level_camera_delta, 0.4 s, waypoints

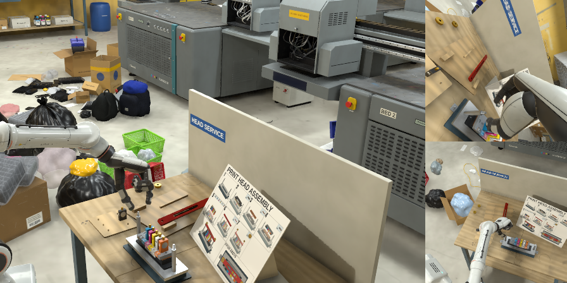R -230 883 1546, 27 89 -36, 81 -1 59, 25, tips 21 34 176, 22 100 178, 9 61 104, -14 57 92, -30 56 81. Base. Camera 1055, 1 39 92, 100 -3 0

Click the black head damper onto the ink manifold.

R424546631499500501499t500500500i500499500m500500501r500500501l500500504 B500500500
